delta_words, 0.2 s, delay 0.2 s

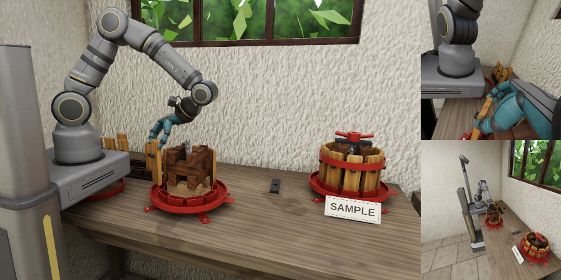R -163 229 826, -42 87 -27, -57 -2 82, 39, tips 13 11 104, 20 63 105, 5 63 105. Base. Camera 444, 0 26 97, 100 0 0

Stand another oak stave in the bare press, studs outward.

R right 18 down 18 near 10 tipnear 1 cw 1 tipright 1 close 15t500515498i499493499m500492498 B500500500
